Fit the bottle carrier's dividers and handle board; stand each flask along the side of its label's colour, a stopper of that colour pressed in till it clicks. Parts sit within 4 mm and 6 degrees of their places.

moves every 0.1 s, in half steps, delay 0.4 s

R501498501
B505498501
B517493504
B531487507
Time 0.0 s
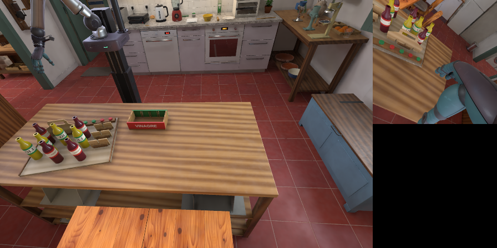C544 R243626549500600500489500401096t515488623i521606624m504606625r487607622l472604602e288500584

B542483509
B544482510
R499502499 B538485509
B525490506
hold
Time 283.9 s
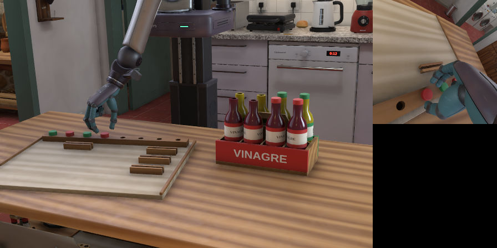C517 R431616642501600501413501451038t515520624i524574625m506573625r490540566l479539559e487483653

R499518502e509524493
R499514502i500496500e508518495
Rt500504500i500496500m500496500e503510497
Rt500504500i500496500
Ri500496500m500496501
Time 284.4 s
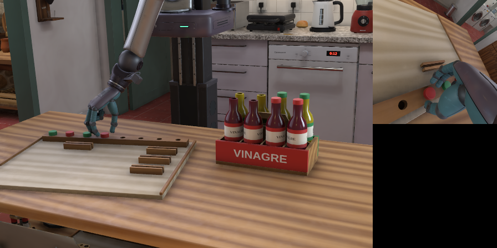C517 R431619642500600500413500451034t515522624i524572625m506571625r490540566l479539559e487486652

Rt500504500i500496500m500496501
Rt500505500i500496500m500496500
Ri500496500m500495500
Rt500501500i500495500m500494500
Rt501506498i499498499m500498499
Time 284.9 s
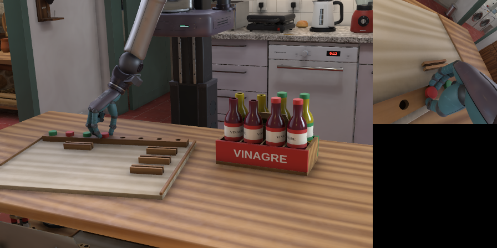C517 R431620642500600500413500451024t515527624i524566625m506566625r490540566l479539559e488488651

Rt501516496i499495498m500495497r500500497l500500498
R501500503t502525492i498492497m500492496
R501486503t502525492i498490497m500491496r500500497l501500497
R502468501i498489497m499489496r500500497l501501497
R512442496i498488496m499489495r500500497
R528424489500498500500r500500497l501501498
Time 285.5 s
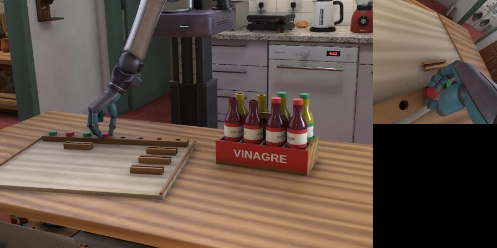C517 R431620642500600500413500451020t515528624i524562625m506562625r490540566l479539559e488488651

R555416478500494500500r500500497l500500498
R581418467500490500500
R602426457500486500500r500501497l500500498
R612434453500484500500
R615440450500482500500
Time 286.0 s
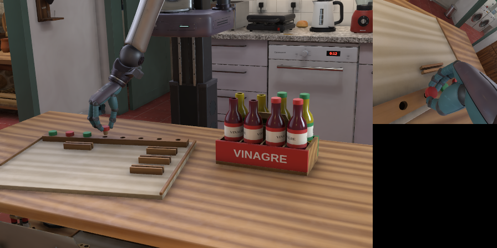C517 R433613641500600500413500451017t515530624i523563625m506562625r490540561l479540555e491481654

R618444449500480500500r500501499l500501499
R619446447500478500500
R619446445500478500500
R619446445500476500500r499501499l500501499
R619448445498476499500
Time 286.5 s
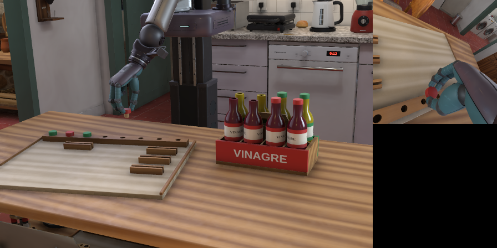C517 R453597632500600500418500443017t515530624i523563625m506562625r490541557l479540552e512468663

R619448445498476499500
R618450444498476499500
R620450443500476500500
R620452443500476500500
R620456443499476502500
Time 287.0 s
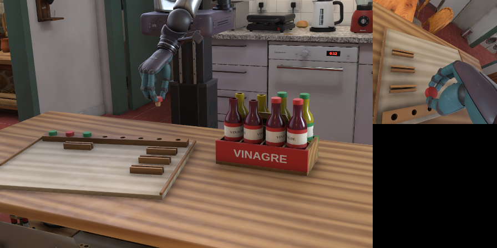C517 R478586620500600500428499430017t515530624i523563625m506562625r490542556l478542551e533463677

R623458442497476501500
R623464442498476499500
R625470443498478499500
R624480444500478500500
R621492447500480500500
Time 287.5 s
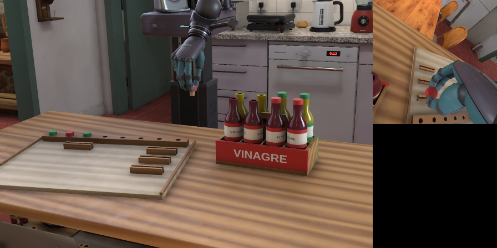C517 R503576608499600499441499419017t515530624i523563625m506562625r490542556l478542551e546463689

R607504455500484500500
R586514464498490499500
R556522476498494499500
R530526488
R512520496
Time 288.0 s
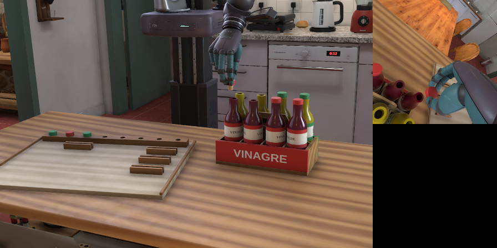C517 R529571595499600499455499411017t515530624i523563625m506562625r490542556l478542551e553468693

hold
R499504502
R499500504
hold
hold
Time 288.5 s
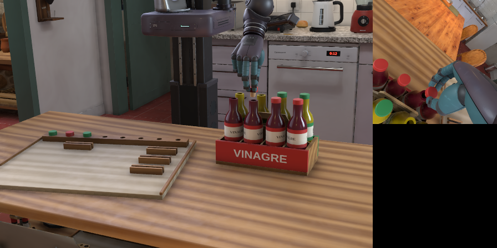C517 R542576590499600498460498409017t515530624i523563625m506562625r490542556l478542551e557476692

hold
R499500504
hold
R499502504
R499502504t501522492r500501500
R499504502
R499506502
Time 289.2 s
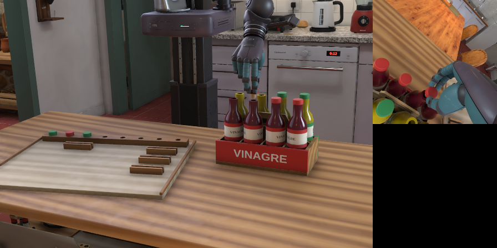C517 R542576590499600498460498408017t515530624i523563625m506562625r490542556l478542551e557477692

R499510502
R499512504
R499512504
R499512504
R499512502
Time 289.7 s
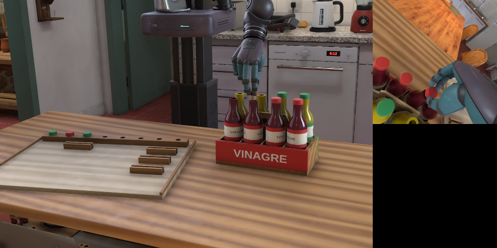C517 R542578590499600498460498409017t514530624i523562625m506562625r490543556l478542551e557477691

R499514504
R499514504
R498512506
R500514506
R500518506
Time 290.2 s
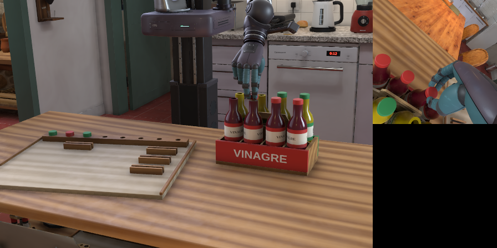C517 R542581590499600498460498408017t514530624i523562625m506562625r490543556l478542551e557479691

R499522508
R499526508
R498528510
R498530510t504523493i499489497
hold
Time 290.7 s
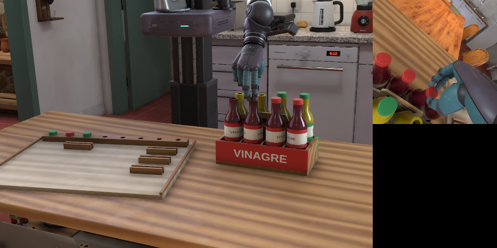C517 R542582590500600497460498409017t514530624i523562625m505562625r490543556l478542551e558480690

R497498501502500501500
hold
hold
hold
hold
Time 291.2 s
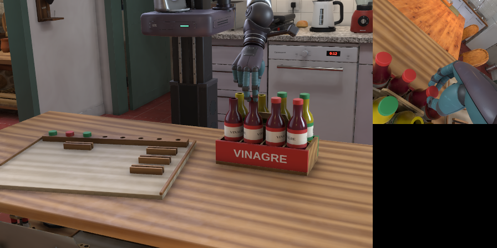C517 R542582590500600497460497409017t514531624i525563625m505563624r490543556l478542551e558481690

hold
R499498504502500501500t501511497i499494498m500494498
R499496504t499500500i500499500m500499500
R499496504t500498500i500502500m500502500
Rt500496500i500504500m500504500
Rt501493500i500509500m500508500r500499502l500499501
R499494504t501499500i499503500m500502500r500498504
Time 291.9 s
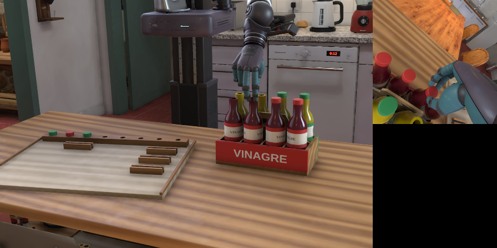C517 R542582590499600498460498409017t514530624i525563626m505563625r490543556l478542551e558480691

R499482504t501494500i499507500m500506500r500499504l501498505
R494466504m501504500l500499504
R479454511i500504500r500498504l500499503
R457448522500502500500l500500502
R428456537500506500500r500498503
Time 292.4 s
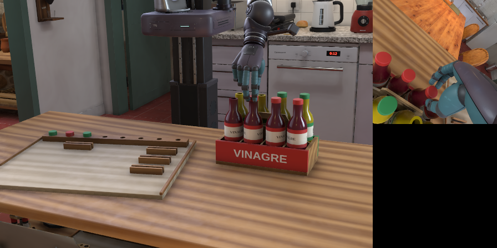C517 R542581590499600499460498409031t514524624i525570626m505570625r490542558l478541552e557480691

R402470548500510500500r500500502l501500502
R385490555500512500500
R375508557501512498500r500501501l500500502
R374522557501514498500r500501501l500500502
R374532557500514500500r500501501
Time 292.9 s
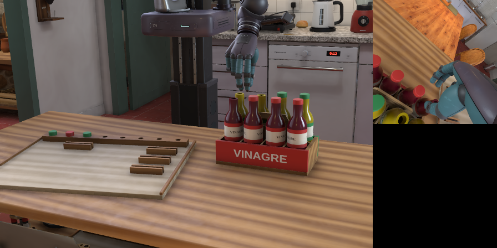C517 R536573593499600499459498409038t515520624i524574626m506574625r490539563l478540556e555471693

R374540555500516500500
R374544555500516500500
R376546556502516501500l501499500
R376546556502516501500
R378546556500516500500
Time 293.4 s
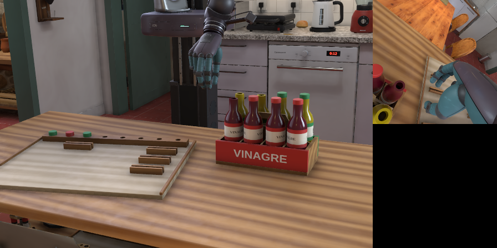C517 R511575604500600499450499413039t515520624i524574626m506574625r490540565l478540559e545462689

R378546556500518500500
R378546556501518498500
R377544558501518498500
R377544558501516498500
R377544558500516500500
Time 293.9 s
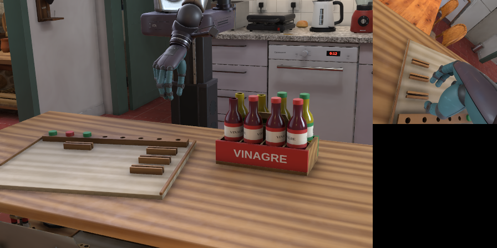C517 R485585615499600499441499419039t515520624i524574626m506574625r490540566l479539559e530460677

R377544558500516500500
R377544558500516500500
R377544560500516500500
R377544558500514500500
R379546559500512500500
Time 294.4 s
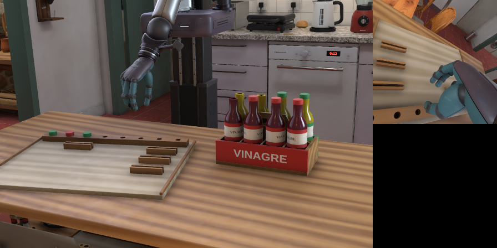C517 R459594626500600500431500428039t515520624i524574626m506574625r490540566l479539559e508463665

R382548558500512500500
R395550552500510500500
R412550546500508500500e412552496
R441546531e440550494
R465538519e466542494
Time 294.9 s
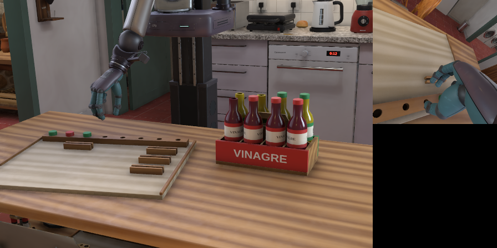C517 R434604638500600500424500435039t515520624i524574626m506574625r490540566l479539559e482470658

R486526510
hold
hold
R499500502
hold
